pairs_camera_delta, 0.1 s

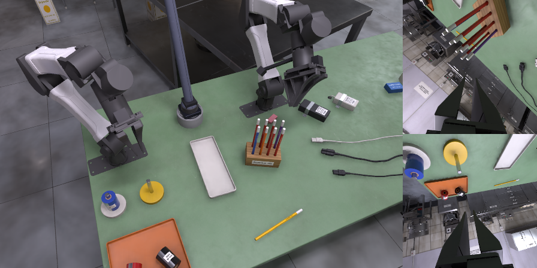R -164 44 722, 43 89 17, 85 -46 27, 15. L 267 -91 806, 7 100 -6, 73 -2 68, 20. Camera 1620, -1 -62 -78

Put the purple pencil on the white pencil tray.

R: position x=-32 y=+7 z=-4 rotation rx=-1.6 ry=+1.1 rz=+0.7 | L: position x=-8 y=-4 z=+1 rotation rx=+0.5 ry=+11.4 rz=+1.6
